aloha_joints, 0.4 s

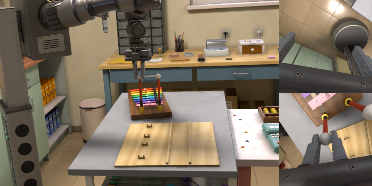R joints 106 48 -117 133 -72 -3 -54, 394 -308 1004, 1 0 -100, 72 -69 1, 21. L joints 129 38 -125 110 -72 25 137, 498 308 1156, 0 0 -100, -34 -94 0, 110. Torso joints 815. Base. Camera -386 -1871 1413, 43 86 -27, 89 -46 -7
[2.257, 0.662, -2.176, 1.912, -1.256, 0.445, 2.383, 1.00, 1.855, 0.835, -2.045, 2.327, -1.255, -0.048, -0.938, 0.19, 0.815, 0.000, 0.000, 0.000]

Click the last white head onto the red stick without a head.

[2.256, 0.661, -2.176, 1.912, -1.255, 0.444, 2.383, 1.00, 1.841, 0.836, -2.048, 2.320, -1.250, -0.061, -0.946, 0.30, 0.815, 0.000, 0.000, 0.000]
